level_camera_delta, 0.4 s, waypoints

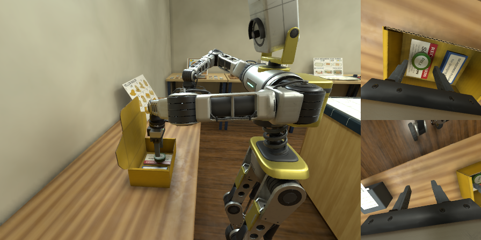R 45 363 914, 1 100 -1, -26 -1 -97, 52. L -103 453 697, 0 100 0, -8 0 -100, 65. Base. Camera 517, 0 40 92, 100 1 0

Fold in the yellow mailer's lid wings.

R423484484497555495480 L499419477501478498467 B500500500
